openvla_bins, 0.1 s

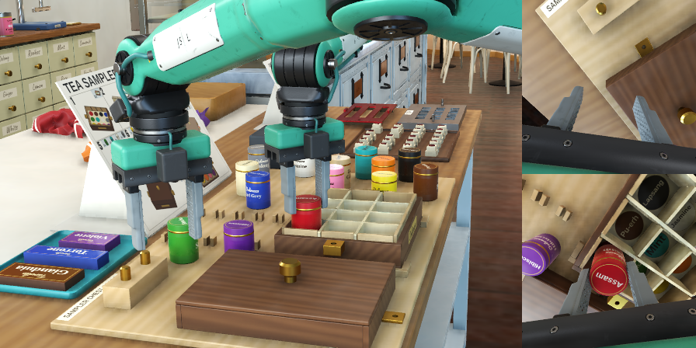R 68 42 1201, 4 96 27, 89 -15 43, 43. L -115 73 984, 4 96 27, 89 -15 43, 63. Base. Camera 451, -3 -97 -26

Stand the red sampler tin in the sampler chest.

128 132 129 128 128 128 80 128 128 128 128 128 128 146 128 128 128
